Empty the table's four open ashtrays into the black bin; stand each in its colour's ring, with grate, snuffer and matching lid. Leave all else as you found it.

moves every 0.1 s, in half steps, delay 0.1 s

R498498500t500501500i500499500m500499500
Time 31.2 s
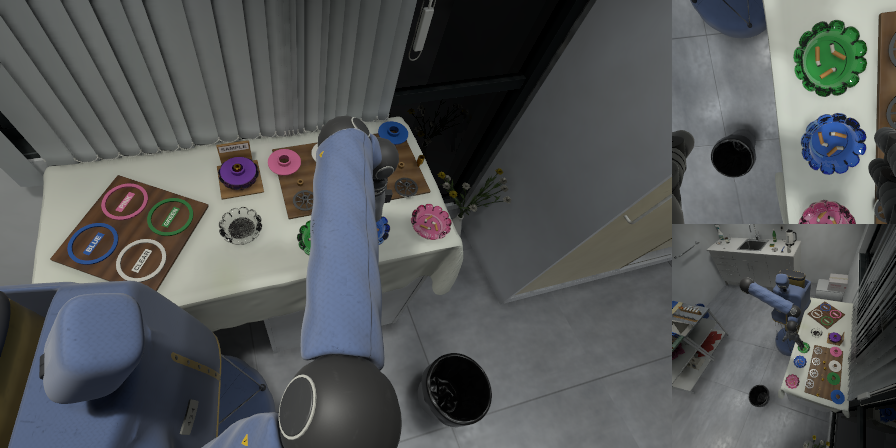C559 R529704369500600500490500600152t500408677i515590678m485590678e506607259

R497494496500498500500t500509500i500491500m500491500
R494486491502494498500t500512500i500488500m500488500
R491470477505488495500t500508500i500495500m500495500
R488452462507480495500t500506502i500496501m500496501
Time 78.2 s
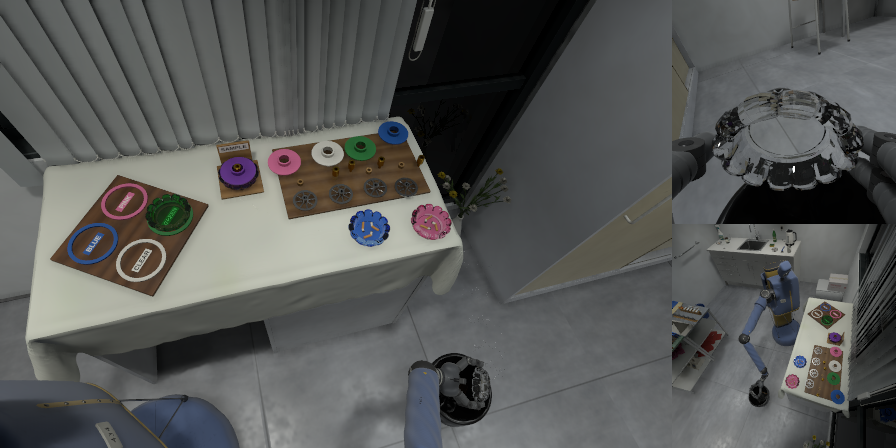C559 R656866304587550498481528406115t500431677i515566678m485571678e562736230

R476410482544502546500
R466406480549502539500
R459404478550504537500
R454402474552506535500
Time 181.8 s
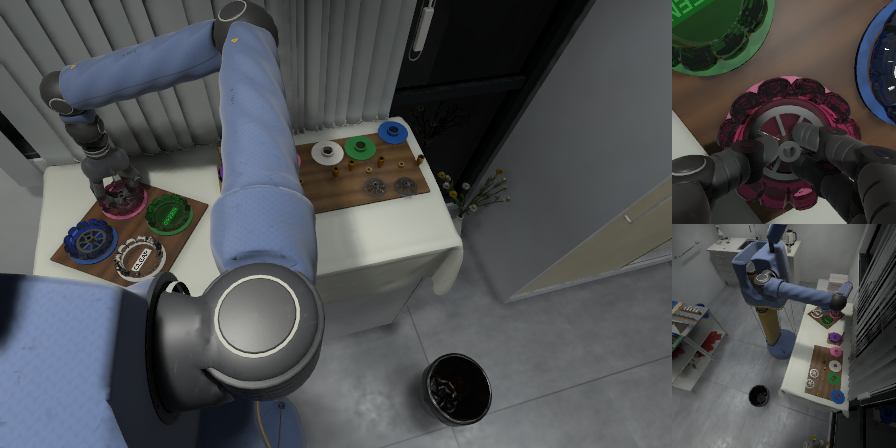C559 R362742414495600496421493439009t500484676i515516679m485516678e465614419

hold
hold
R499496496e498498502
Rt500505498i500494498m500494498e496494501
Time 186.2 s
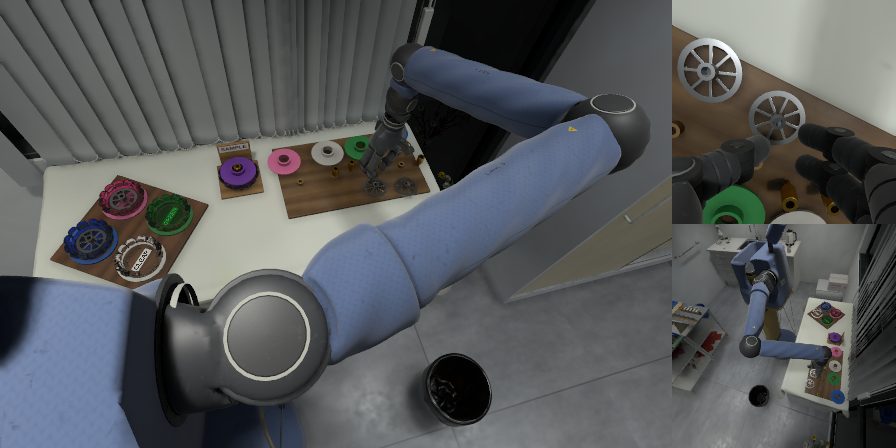C559 R550727435494600495421492439022t500477677i515521678m485521678e606601353

hold
hold
hold
hold
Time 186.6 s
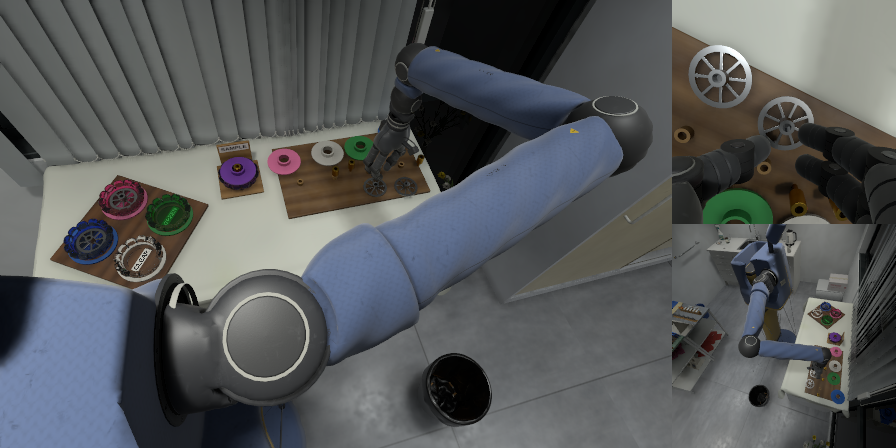C559 R551727436494600496421493439022t500477677i515521678m485521678e606601352

hold
R498494498
hold
hold
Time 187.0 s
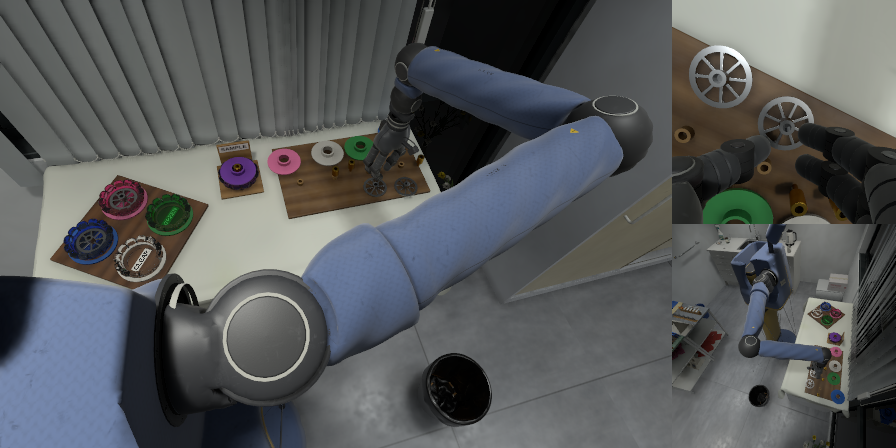C559 R551727436494600496421493439022t500477677i515521678m485521678e606601352

hold
R497512496
R497528496
R495554497
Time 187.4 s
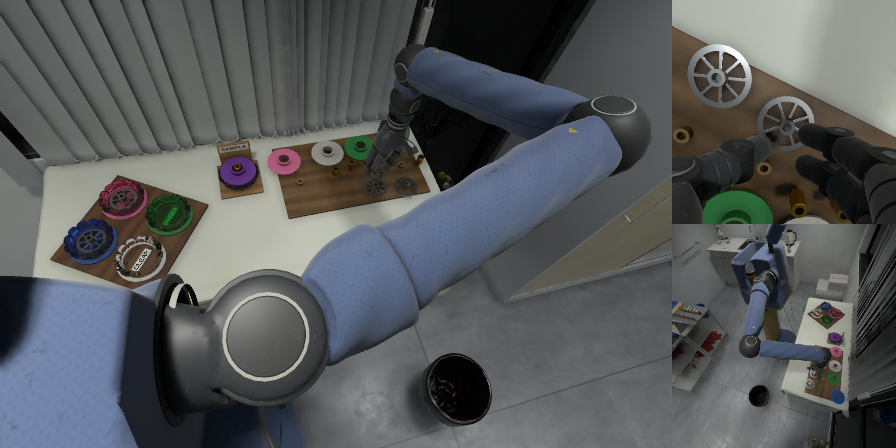C559 R551730436495600496421493439022t500477677i515521678m485521678e605602353

R493568497
R495562497
R499540496e499532504
R499520496
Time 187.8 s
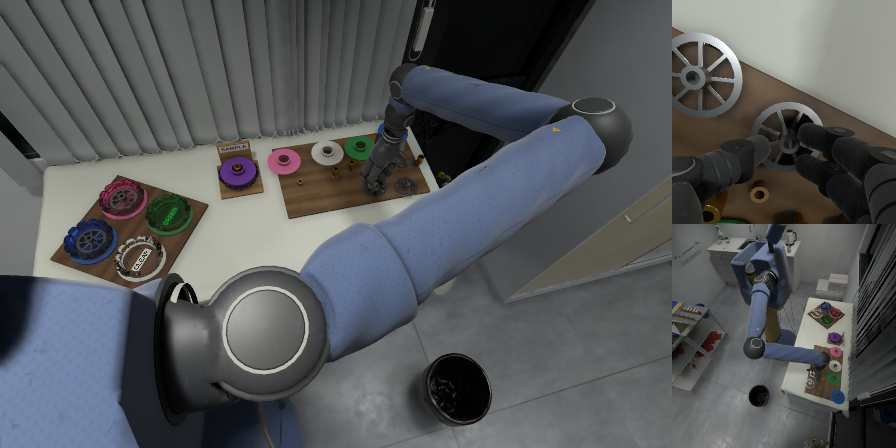C559 R550743436495600495421493439022t500477677i515521678m485521678e604607356

R499512494
hold
hold
Rt500498502
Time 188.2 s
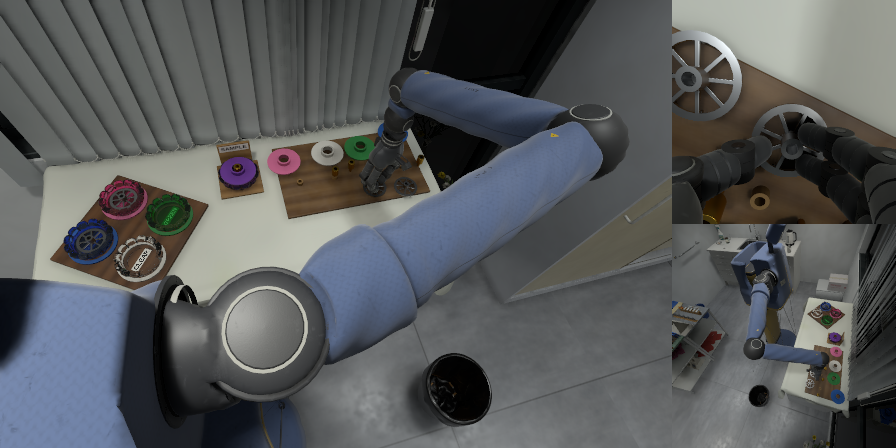C559 R550743436495600496421494439021t500478675i515521678m485521678e604608356

Rt500502501i500495500m500495500
R497504495t500502501
R496502493t500503501m500495500
Rt500503501i500501500m500499500
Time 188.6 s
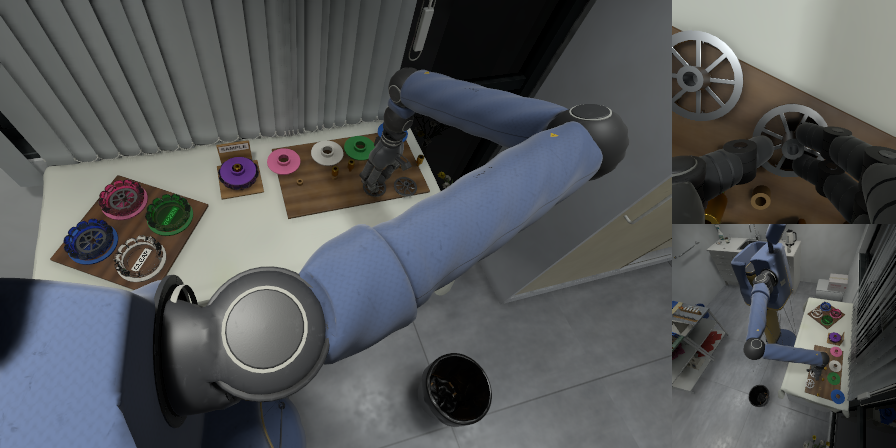C559 R550744435495600496421494439015t500480676i515518678m485517678e604609356

Rt500504500i500503500m500501500
Rt500505500
Rt500505500
Rt500505500
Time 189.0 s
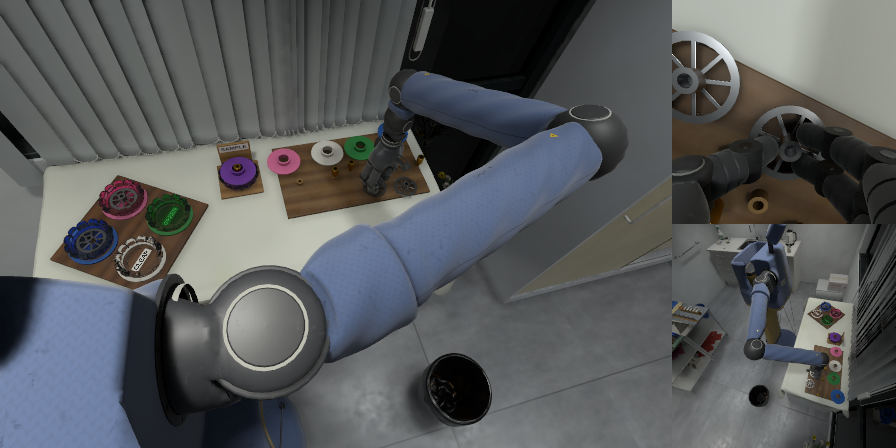C559 R550744435495600496421493439012t500485677i515520678m485518678e604609356

Rt500505500
R498496498500502500500t500506500
Rt500502499i500498500m500497499
Rt500504498i500496499m500494498
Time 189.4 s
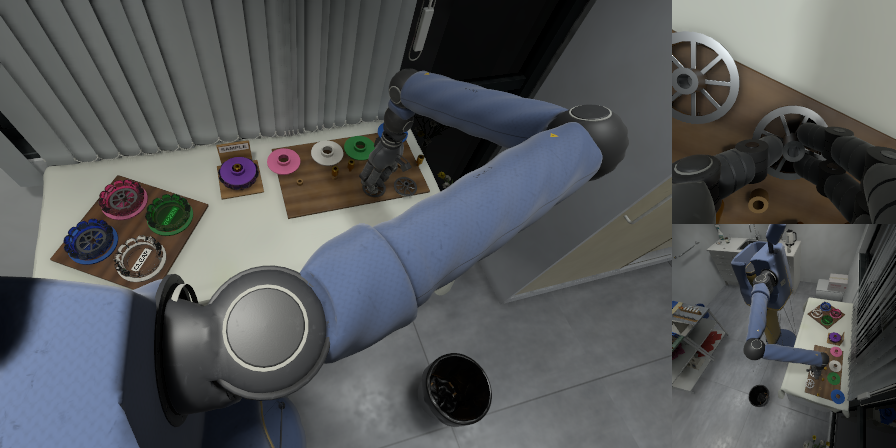C559 R550744435495600496421493440010t500488677i515521678m485520679e604609356

Rt500506496i500493498m500492497
R499488496t500507496m500492497
R499476496
R497452496
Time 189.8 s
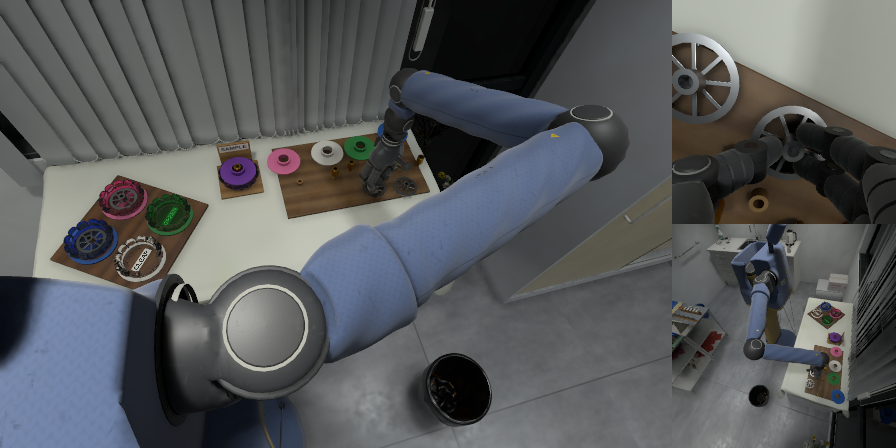C559 R550742435495600496421493440010t500487676i515520678m485519678e605608355

R495428497
R480422492
R458434482
R429458469e492488512
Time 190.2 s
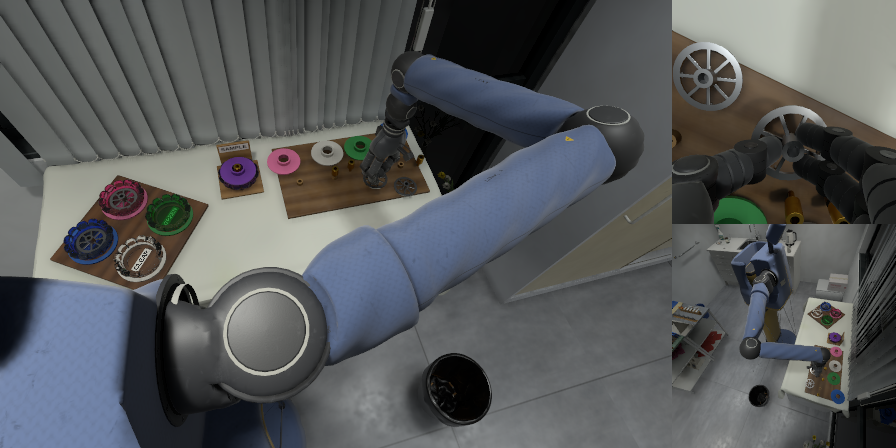C559 R546728434494600496421493440010t500487676i515520678m485519678e606605352

R402480458e481488528
R382492450e475492538
R373496448e470500545
R371496444e465498550
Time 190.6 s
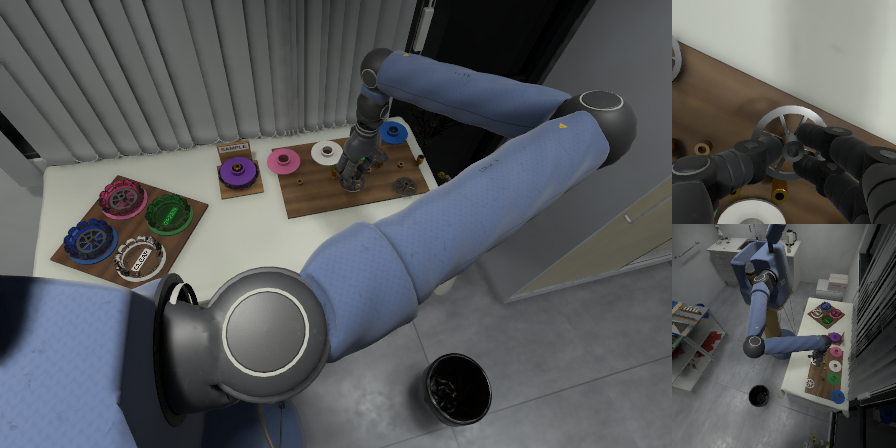C559 R523726424495600496420494440010t500487676i515520678m485519678e601603360

R371496444e460494555
R371496444e451502561
R371496444e447502563
R371496444e434502570
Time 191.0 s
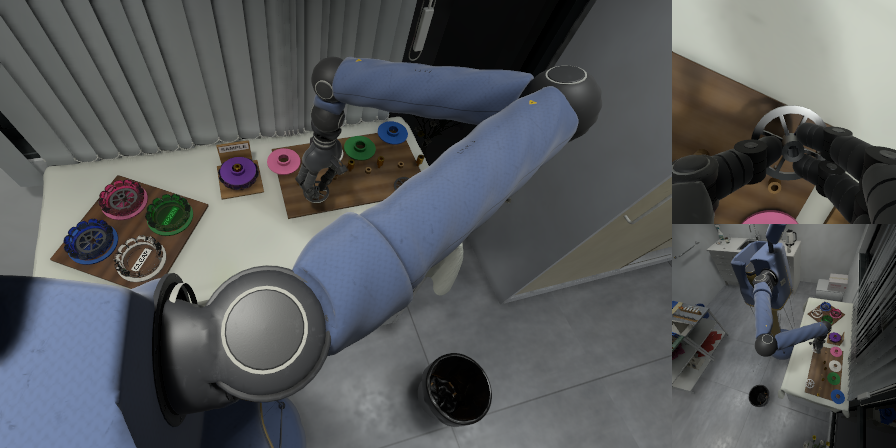C559 R497726413495600496420494440010t500487676i515520678m485519678e590602373

R371494444e431500571
R369494445e417500576
R371496446e413502574
R371496444e403504574
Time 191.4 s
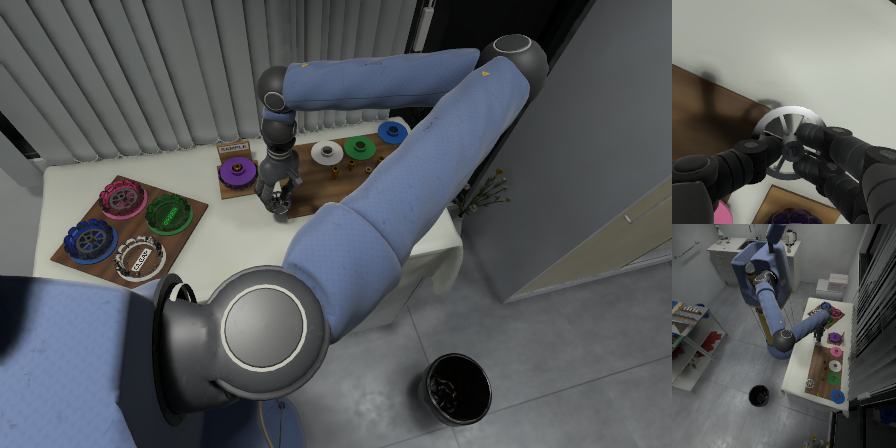C559 R470725403495600496420494440010t500487676i515520678m485519678e572601390

R373496444e398504571
R371494444e389506569
R373496446e384506564
R373496444e373512558
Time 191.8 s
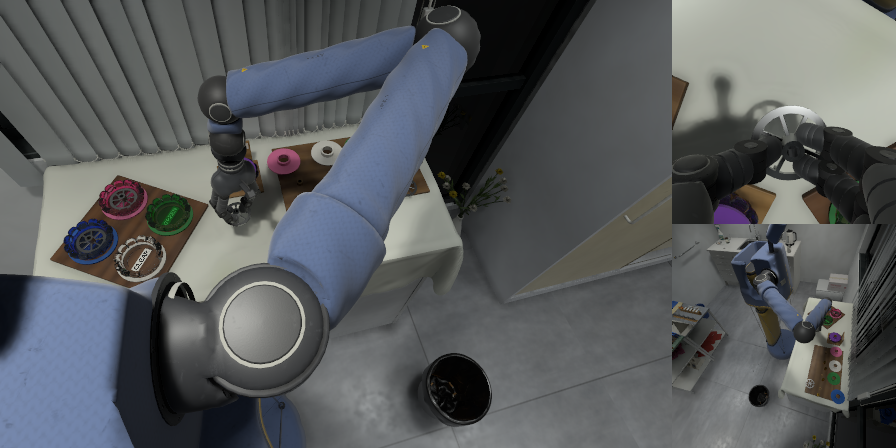C559 R443725392495600496420494440010t500487676i515520678m485519678e546602406

R371494444e370510552
R373496444e368514545
R373494446e362512536
R371496444e361510530
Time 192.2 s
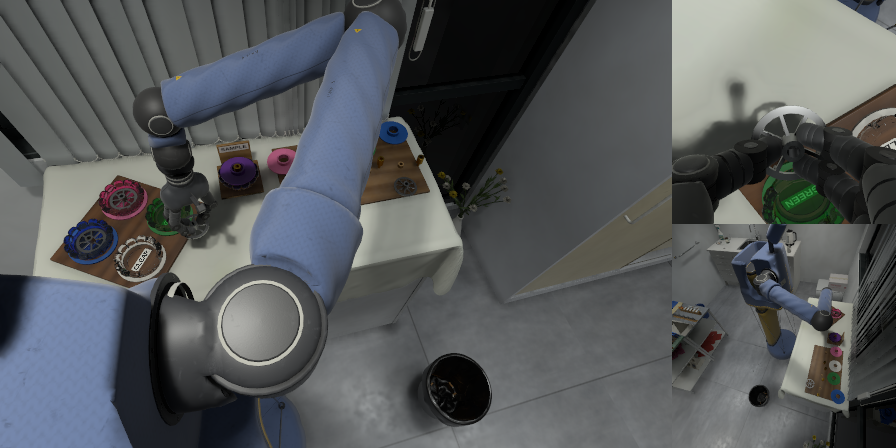C559 R416724381495600496420494440010t500487676i515520678m485519678e515603417

R373496446e361512519
R384496448e376508512
R402496456
R426496466
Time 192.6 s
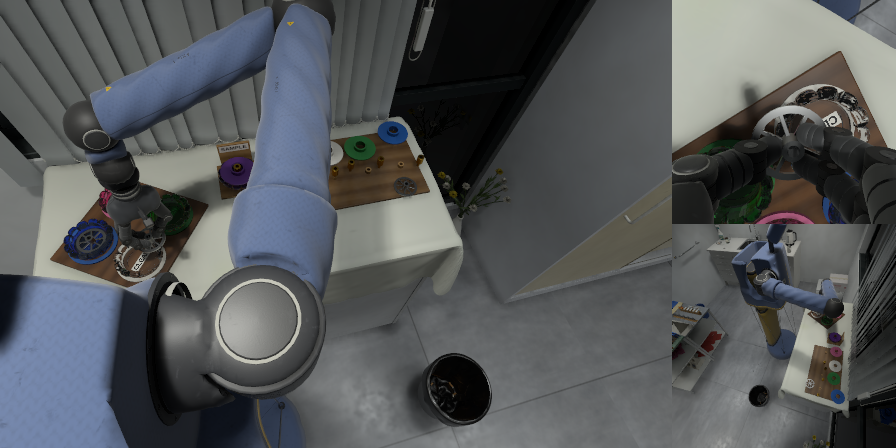C559 R392724371495600496420494440010t500487676i515520678m485519678e486604420

R453498477
R475498489
R491498496
hold
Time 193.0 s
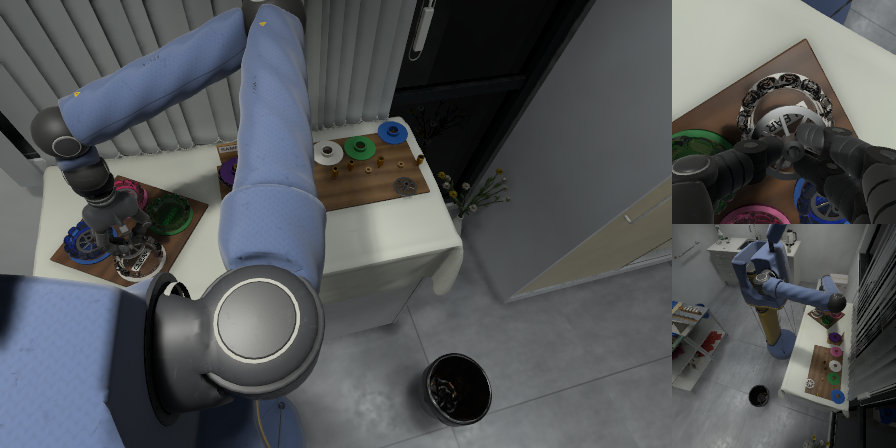C559 R385724368495600496420493440010t500487676i515520678m485519678e478605420

hold
hold
hold
hold
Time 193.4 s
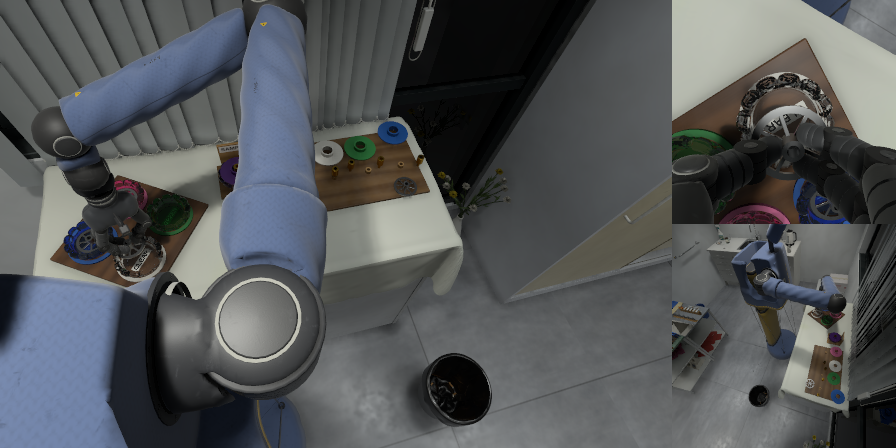C559 R385724368495600496421493440010t500487676i515520678m485519678e478605420

hold
hold
R499508496
R501520496
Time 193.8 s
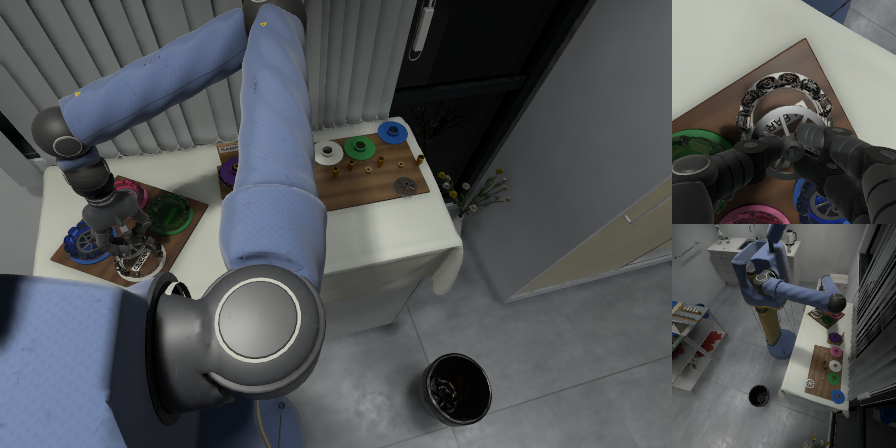C559 R385725368495600496420493440010t500487676i515520678m485519678e479606420

R501538496
R503550495
R501554494
R499550496e500532500
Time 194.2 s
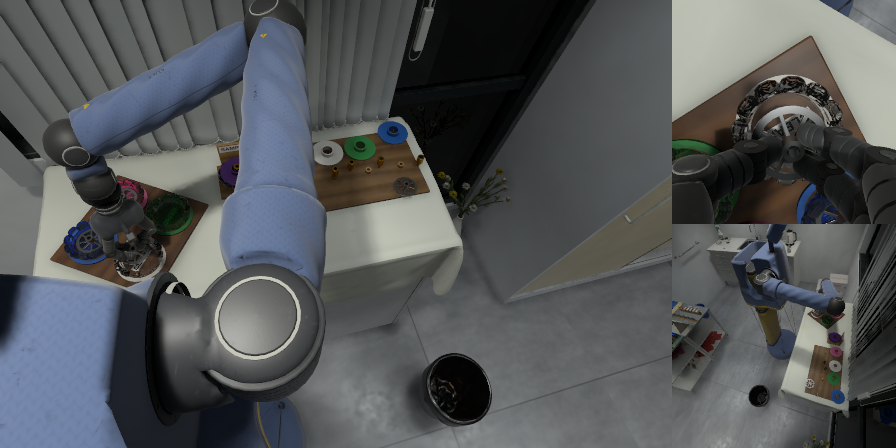C559 R386735367495600495421493440010t500487676i515520678m485519678e478614420

R497536496e504524501
R499524496e506520501
R499514496
R500510498
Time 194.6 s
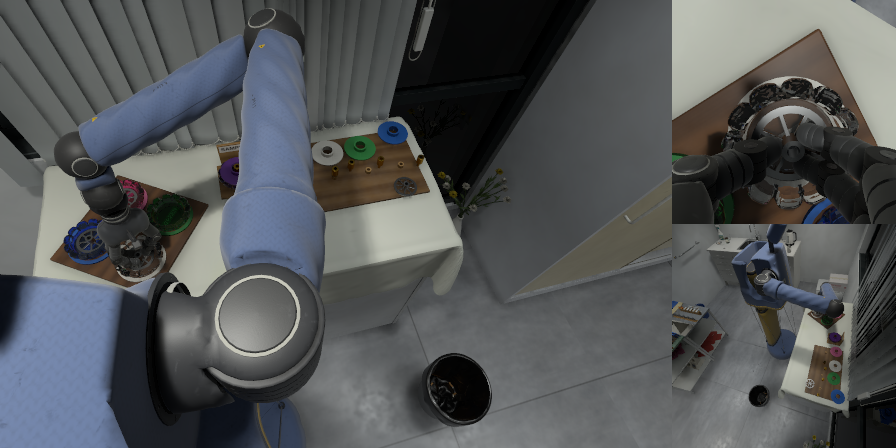C559 R386741367495600495420493440010t500487676i515520678m485519678e478618420

R498504498
hold
hold
R497498496m500493498
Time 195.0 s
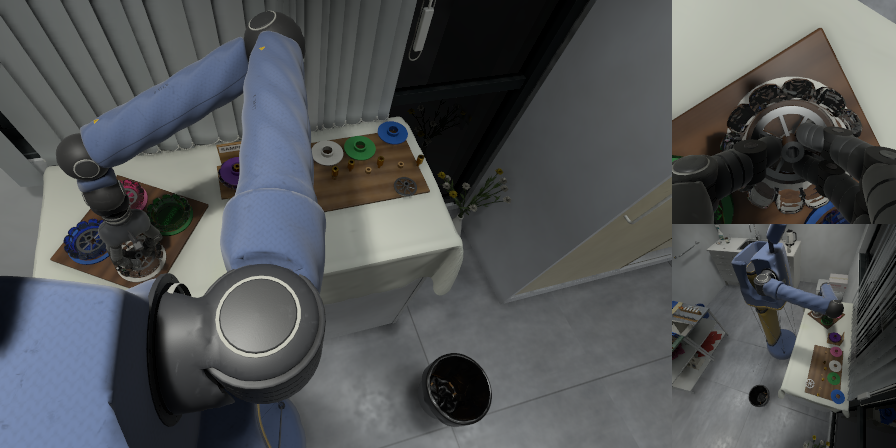C559 R386742367494600496421493440010t500487676i515520678m485519678e478619420

Rt500502498i500496498m500495498
Rt500495500i500499500m500499500
Rt500492500i500501500m500501500
R500498498t500491501i500501500
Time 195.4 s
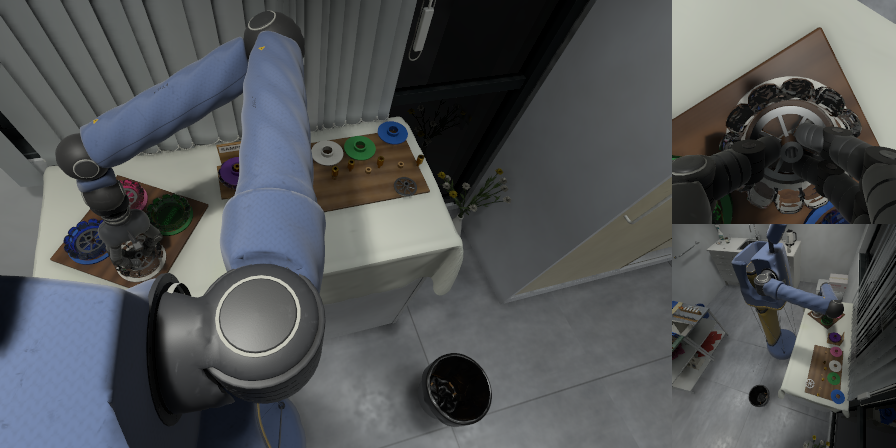C559 R386742367495600496420493440012t500484676i515519678m485518678e478619420

Rt500492501
Rt500494501
R498490498t500493501i500503501m500504500
R498476498
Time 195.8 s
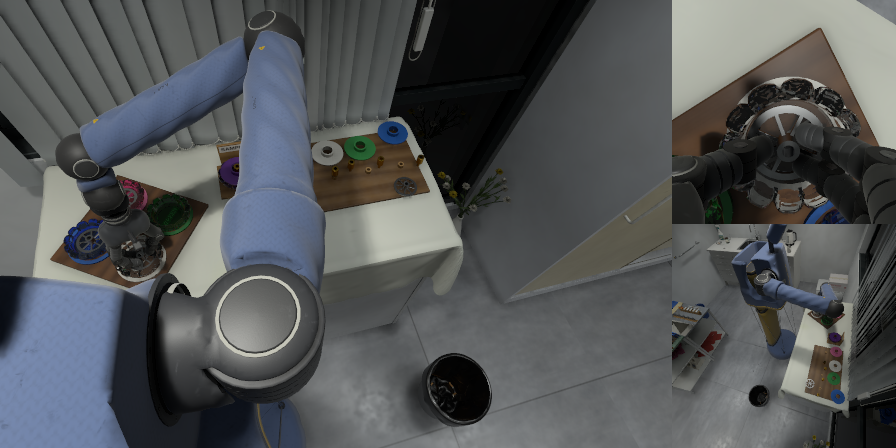C559 R386741367495600496420493440020t500477676i515520678m485520678e478618420

R500452498t500495501
R504426499t500501500i500501500m500501500
R522424506t500503500m500499500e539442502
R546440515500502500500m500499500e563452500
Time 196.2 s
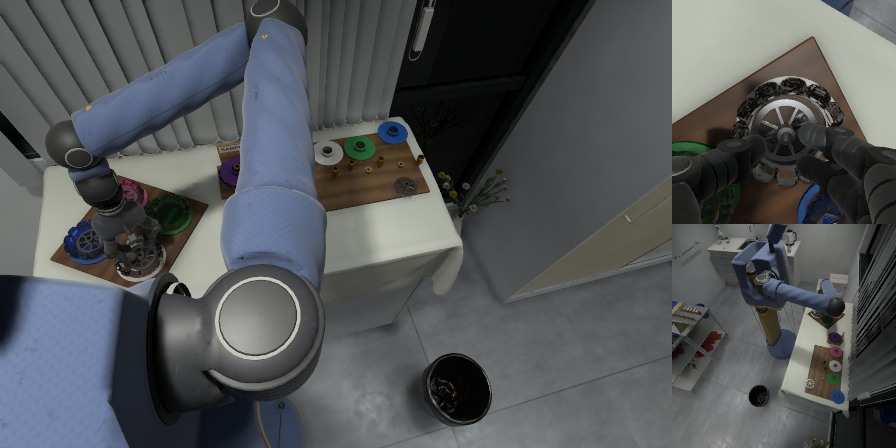C559 R388728368494600496421493440025t500475677i515522678m485522678e481609420

R577466528500506500500e600468499
R606486540500508500500
R623498545500508500500
R630502548500508498500e662498476
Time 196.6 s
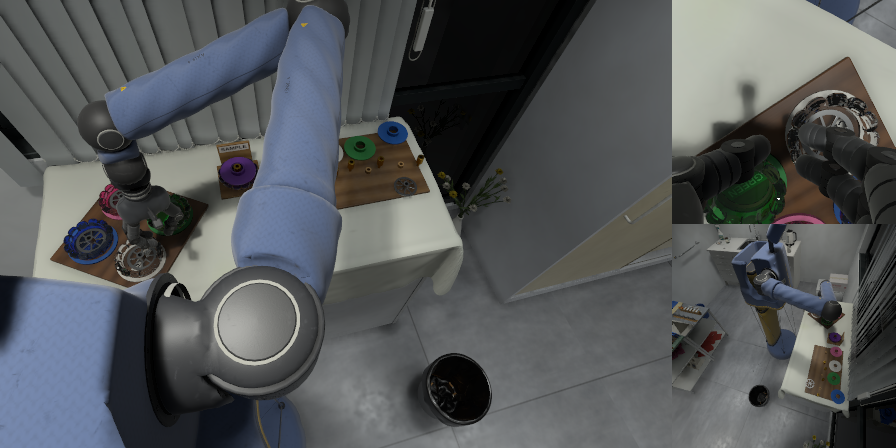C559 R408724376493600496418492444023t500476677i515522678m485522678e507604418

R632502547500508498500e660492464
R632500547500510498500e664490453
R632498549500510498500
R632500547500508498500
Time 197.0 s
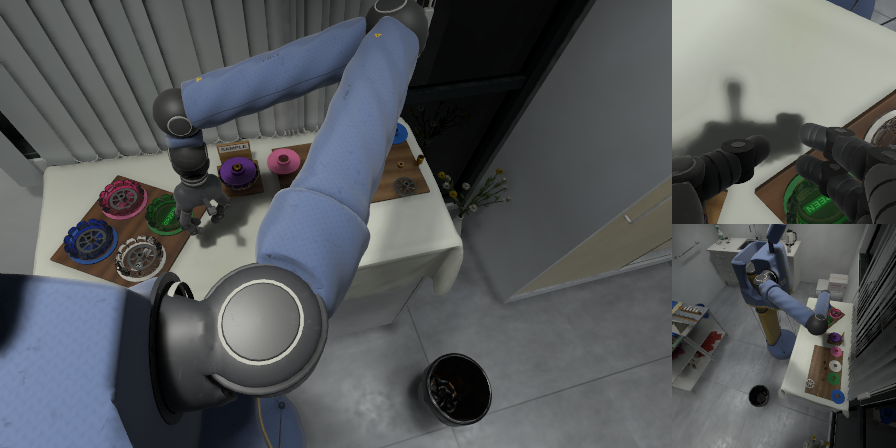C559 R437725386493600496414492449023t500477677i515522678m485522678e541603409

R634500549502508498500e650502423
R634500549502510498500e639494417
R630498550502510498500e630498413
R630498548500508498500e621502409
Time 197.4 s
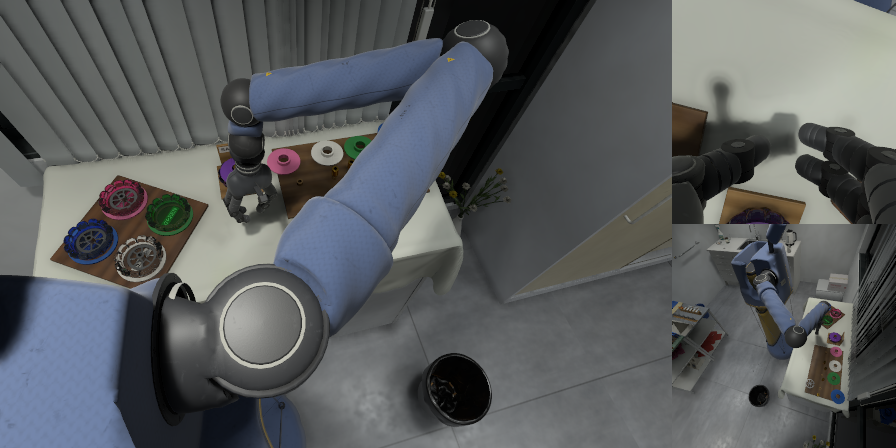C559 R465725397493600497411492455023t500477677i515522678m485522678e571602392

R632502547500508498500e613504404
R632500547502510500500e604506400
R632498549502510498500e593506404
R632498549502510498500e580508409
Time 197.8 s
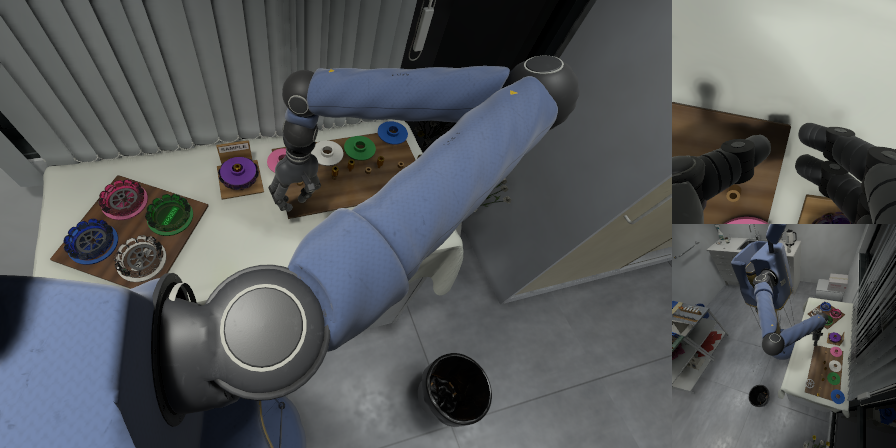C559 R494726407493600497408492461023t500477677i515522678m485522678e592603371

R632500549502508498500e570510413
R632498549502508498500e558508421
R630498548500510498500e549510429
R630498550500510498500e539510439
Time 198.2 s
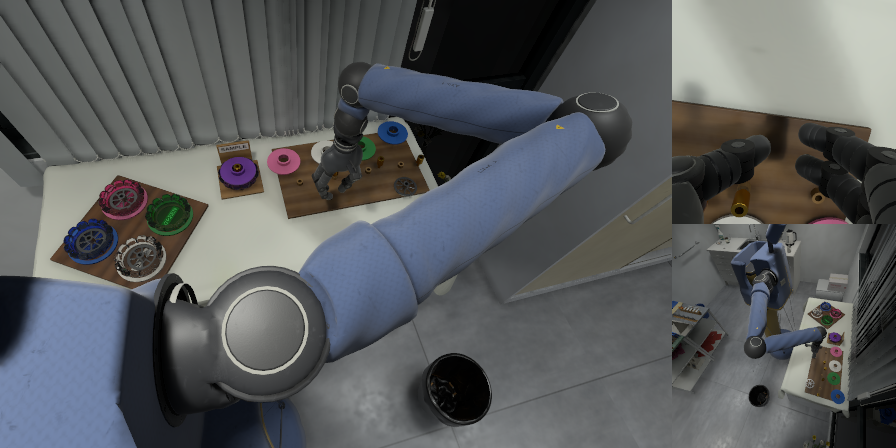C559 R522726417493600497406492467023t500477677i515522678m485521678e605605354

R632500549502508498500e534510444
R632496549502508498500e529504451
R632498547502510498500e519508464
R630498550502510498500e515508473
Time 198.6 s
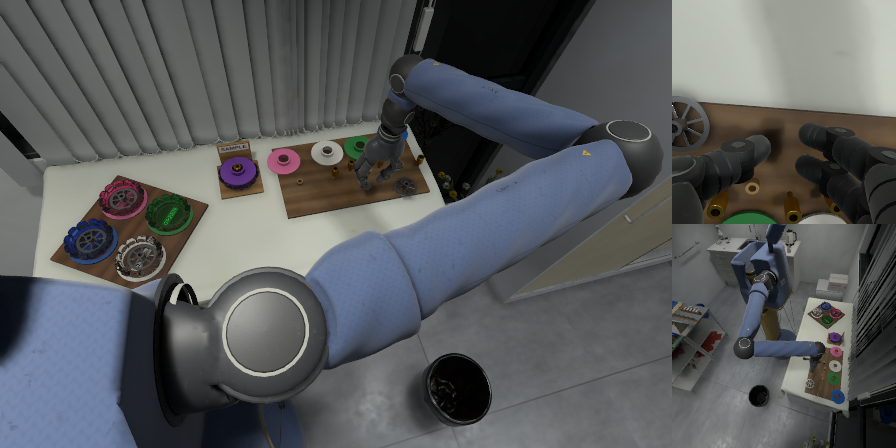C559 R550726428492600497404492473023t500477677i515522678m485521678e611606343

R621498545502508498500e511504482
R604496539502508498500
R577496529
R549498519502504498500
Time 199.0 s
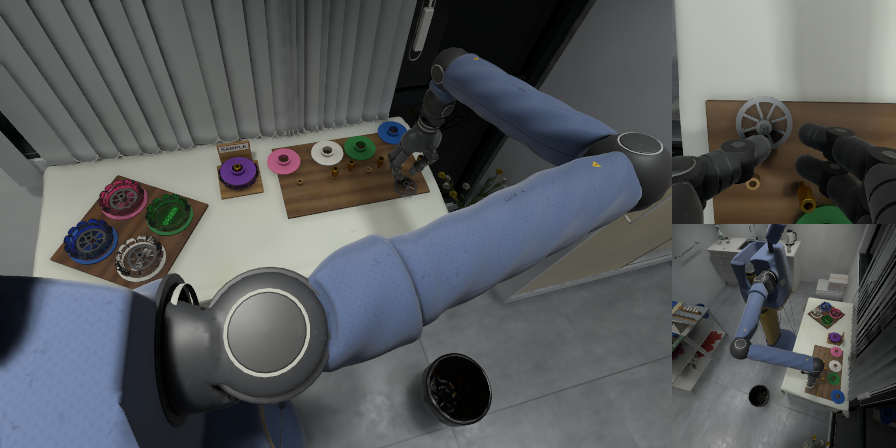C559 R573727436492600498403492478023t500477677i515522678m485521678e613607340

R522496510
R507496503
hold
hold
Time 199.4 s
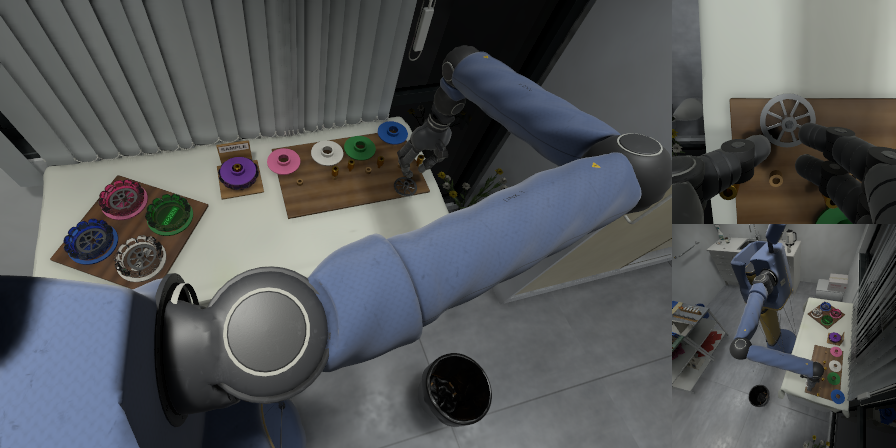C559 R577727437493600499403492479023t500477677i515522678m485521678e613607340

hold
hold
R498496498
R496494499
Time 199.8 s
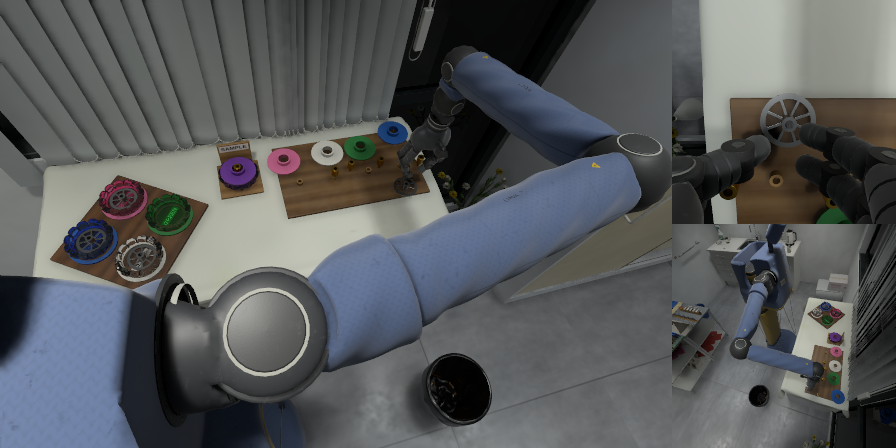C559 R577727438493600499403493479023t500477677i515522678m485521678e613607340

hold
hold
hold
R497510496
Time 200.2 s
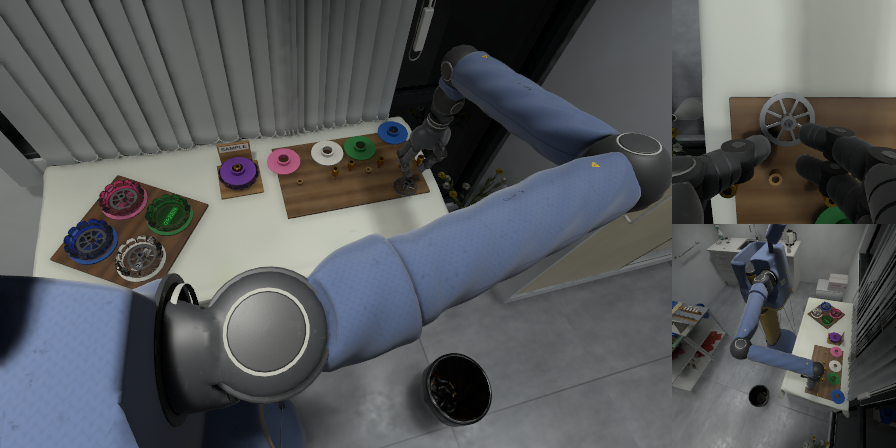C559 R576727438493600499403493479023t500477677i515522678m485521678e613607340

R495528495
R494554491500502500500
R494568491500504500500e491512518
R495560493
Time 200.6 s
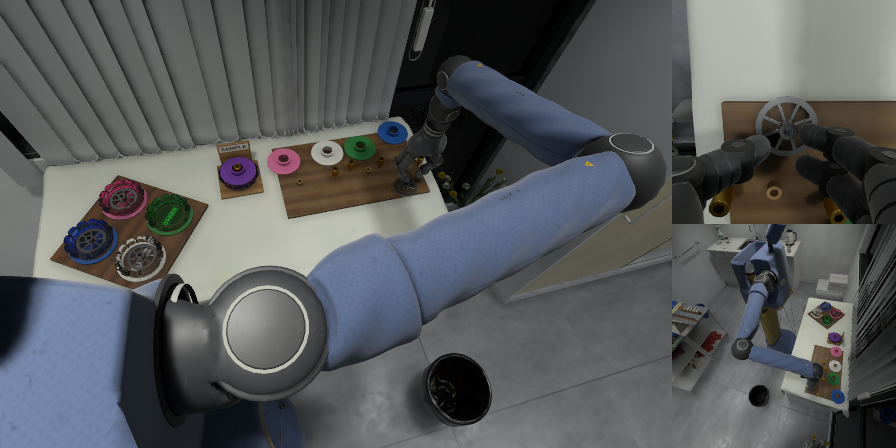C559 R576737437493600498402493480023t500477677i515522678m485521678e612609343

R495538497
R497522496
R499512496
hold
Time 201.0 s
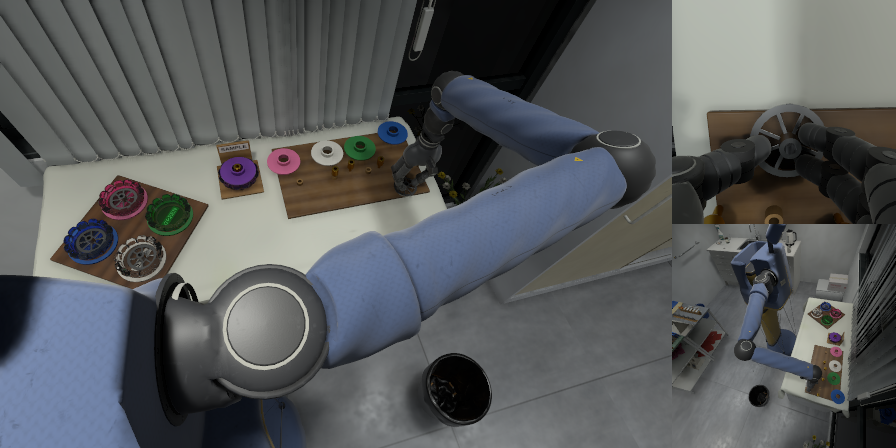C559 R576743437493600498402493481022t500477677i515522678m485521678e611610344

hold
hold
Rt500501500i500498500m500499500
Rt500504500i500494500m500495500
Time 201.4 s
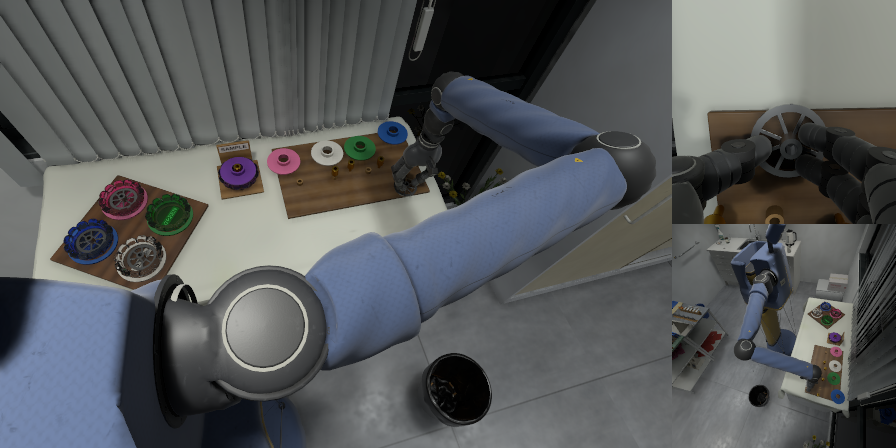C559 R576743437493600499402493481021t500478676i515522678m485521678e611610344

hold
Rt500504500i500494500m500495500
R497496496t500504500i500494500m500495500
Rt500504500i500494500m500495500
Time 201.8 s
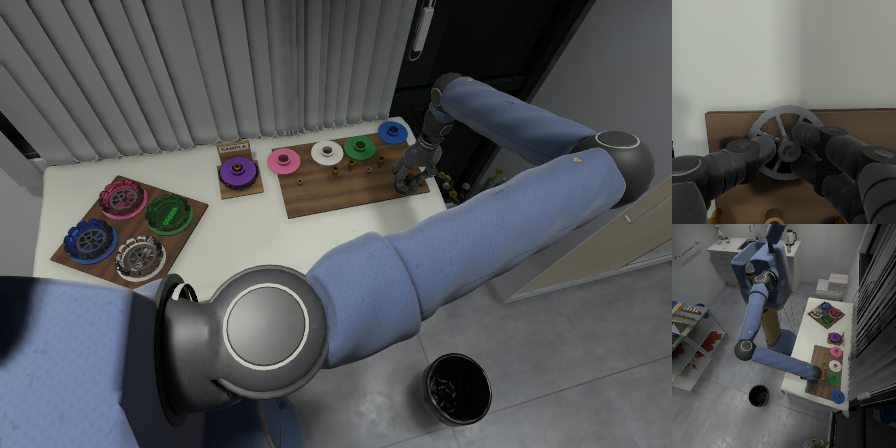C559 R576744437493600498402493481011t500482676i515516679m485516678e611611344

Rt500504500i500498499m500495500
Rt500501500i500498499m500499500
Rt500504498i500496498m500497498
Rt500506497i500493497m500495497
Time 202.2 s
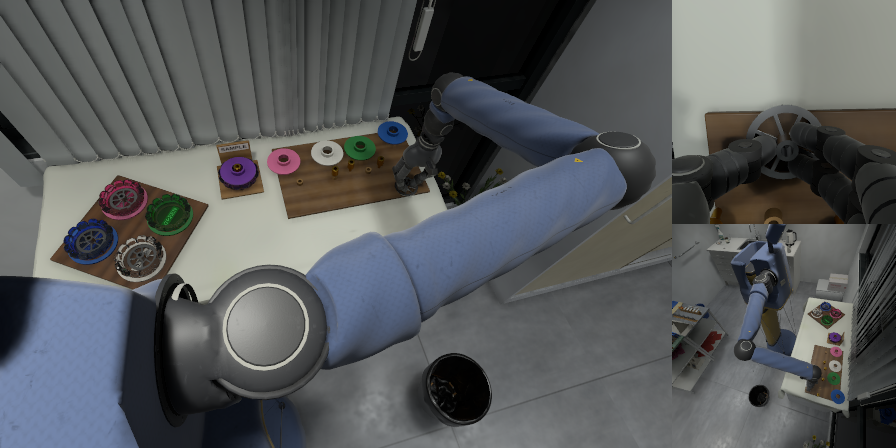C559 R575744436493600498402493481010t500482677i515515679m485515679e611611344

Rt500509496i500492497m500493497
R498488498
R498476498
R497454496t500508497
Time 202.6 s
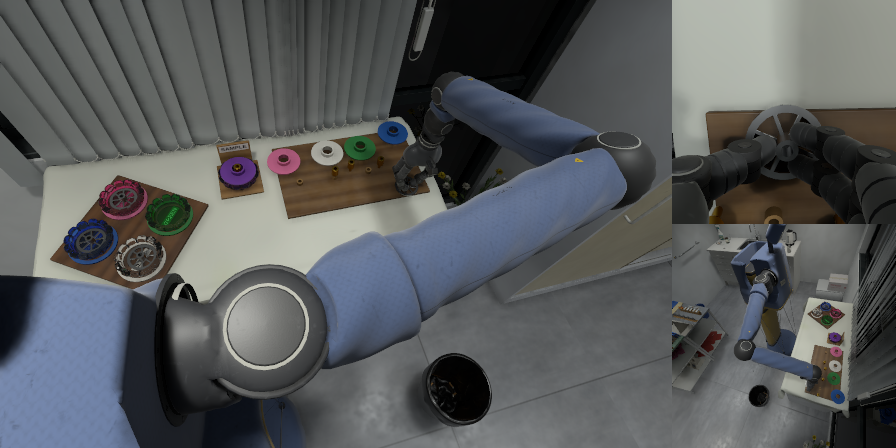C559 R575742437493600498402493481010t500482677i515514678m485515678e611610344

R495428497
R480420494
R457432490
R425456484e493488514
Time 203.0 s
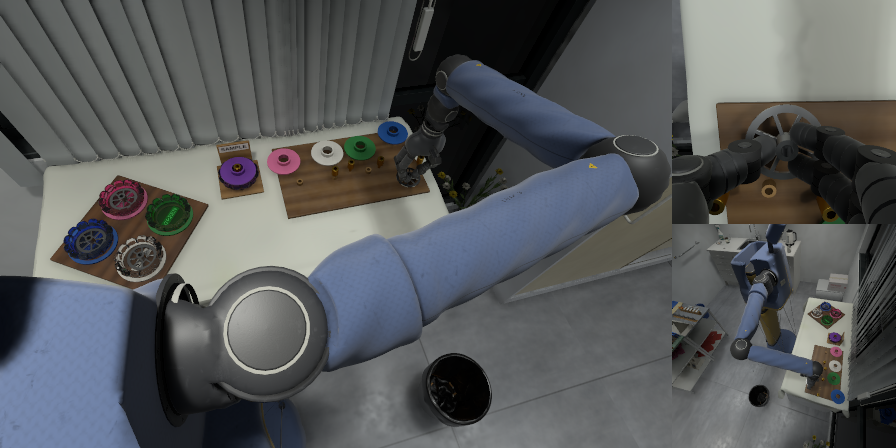C559 R572728436493600499402493481010t500482677i515514678m485515678e613608340

R394478480e487488527
R373492474e478492541
R364496472e473496548
R362496470e471496551
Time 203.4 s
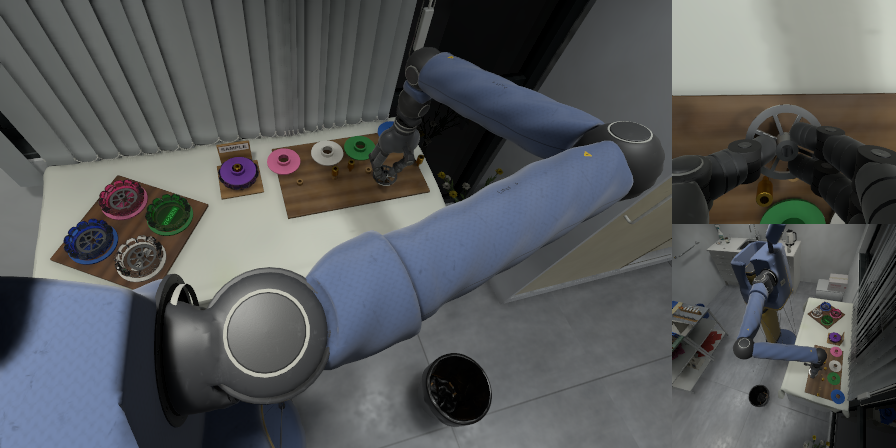C559 R547726431494600499402493481010t500482677i515514678m485515678e609606348

R362496470e465494558
R362494470e460494563
R359496469e452498569
R360496471e447498572
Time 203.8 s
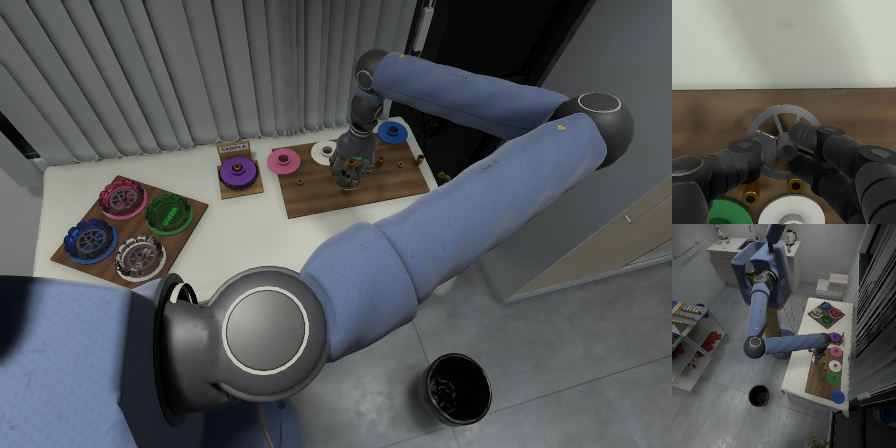C559 R518726426494600499402494481010t500482677i515514678m485515678e600604361

R360494471e440498575
R362494470e436496576
R362496470e424496580
R362494472
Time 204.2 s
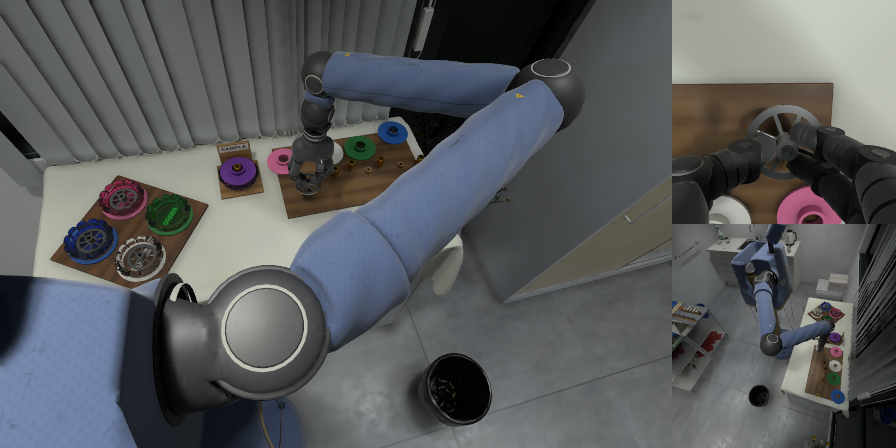C559 R489725420494600499402493481010t500482677i515514678m485515678e585602379

R360496471
R362496470e405504576
R362496470e398500573
R362494470e390502571
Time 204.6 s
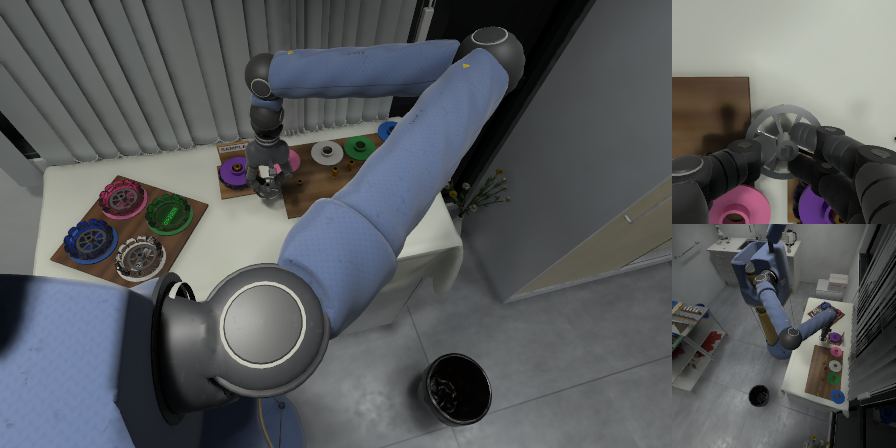C559 R460725415493600499402493481010t500482677i515514678m485515678e564602396

R362492470e385508566
R362494470e380508561
R364498470e376510553
R364494472e379510547
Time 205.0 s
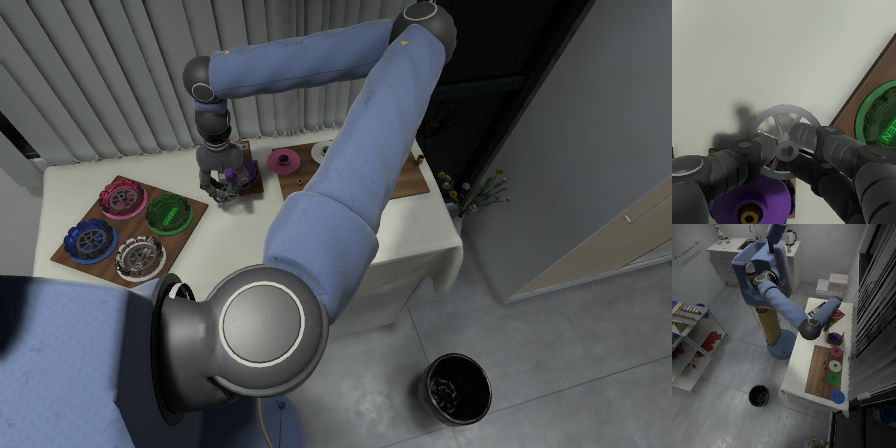C559 R431724410494600498402493481010t500482677i515514678m485515678e537603410

R364494470e376510541
R372494472e380508532
R389498475e396512523
R416496480e423510513
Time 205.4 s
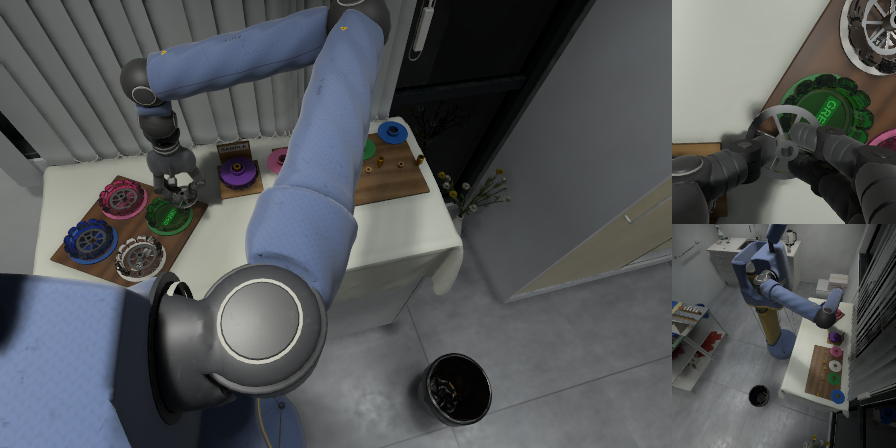C559 R405724405494600498402494481010t500482677i515514678m485515678e511604418

R444494487
R470496492
hold
hold
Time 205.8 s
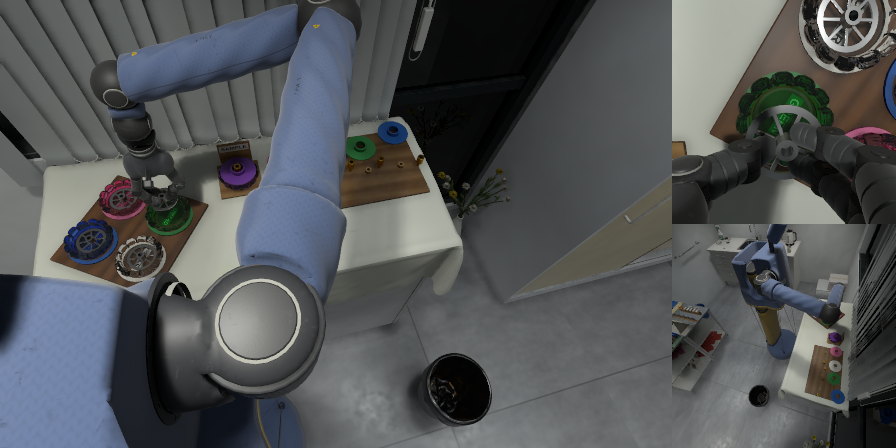C559 R397724403493600498402493481010t500482677i515514678m485515678e503605419

R498498498
hold
hold
hold
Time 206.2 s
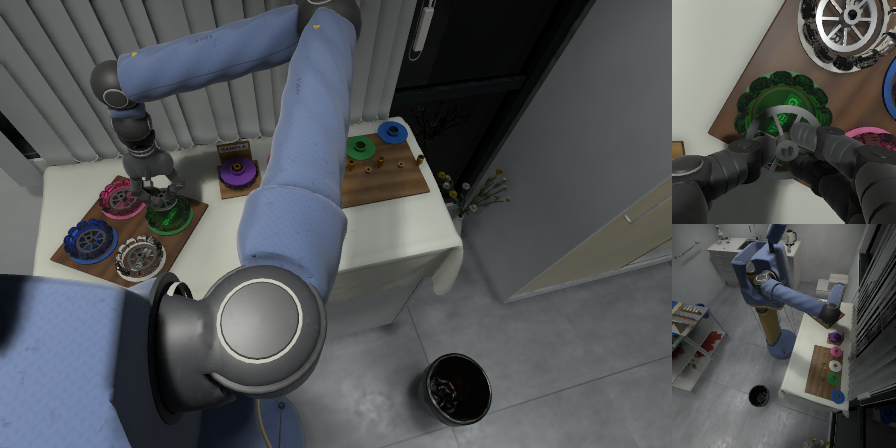C559 R397724403493600498402493481010t500482677i515514678m485515678e503605419

R501498496
hold
hold
hold
